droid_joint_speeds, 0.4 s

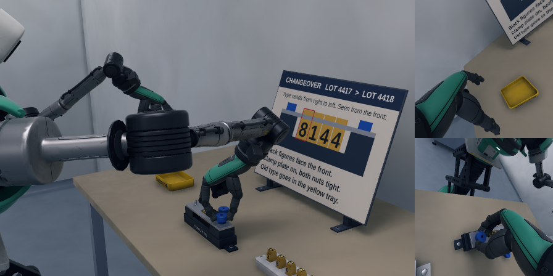R joints 106 42 -107 73 133 -93 -112, 499 -205 68, 3 1 -100, -75 66 -1, 18, tips 17 30 124, 23 64 125, 5 62 124, -10 43 56, -22 42 51. L joints 56 50 -27 113 49 -95 35, 541 251 158, 0 0 -100, -100 0 0, 96, tips 15 12 123, 23 -106 124, 6 -106 125, -10 -40 66, -21 -39 60. Torso joints 232. Base. Camera 11 -1055 511, 46 85 -27, 87 -48 -4

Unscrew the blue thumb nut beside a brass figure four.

[0.04, -0.45, -0.10, -0.09, -0.64, -0.66, -1.64, 0.97, 0.000, 0.000, 0.000, 0.000, 0.000, 0.000, 0.000, 0.000, 0.000, 0.000, 0.000, 0.000, 0.000, 0.000, 0.000, 0.00, 0.00, -0.01, 0.00, -0.01, 0.00, 0.00, 0.00, 0.000, 0.000, 0.000, 0.000, 0.000, 0.000, 0.000, 0.000, 0.000, 0.000, 0.000, 0.000, 0.000, 0.000, 0.000, 0.002, 0.000, 0.000, 0.000]
